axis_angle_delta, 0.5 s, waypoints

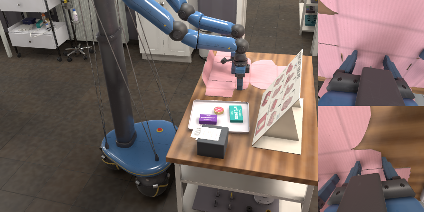R 647 -122 14, 3 5 -100, 5 -100 -5, 62. L 602 53 15, -3 0 -100, 0 -100 0, 78. Base. Camera 739 -1763 990, -27 79 -56, 96 27 -8

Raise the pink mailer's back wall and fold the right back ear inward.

right position: -0.3 0.3 0.3; rotation: 0.23 -0.97 -0.13 22.2; gripper: 6.2
left position: -0.4 0.0 -0.9; rotation: -0.02 0.96 -0.29 1.2
base: 0.0 0.0 0.0
